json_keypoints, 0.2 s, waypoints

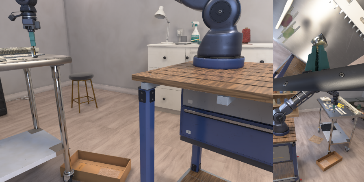R 959 332 941, 0 0 -100, 85 -53 0, 3. Camera -144 775 966, 63 -73 -27, -76 -65 -2
{"arm": {"points": [958.7, 331.5, 1060.9, 948.8, 337.8, 940.9, 968.5, 325.3, 940.9]}}

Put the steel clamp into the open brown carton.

{"arm": {"points": [946.7, 305.8, 1094.6, 938.1, 311.2, 974.6, 955.2, 300.4, 974.6]}}
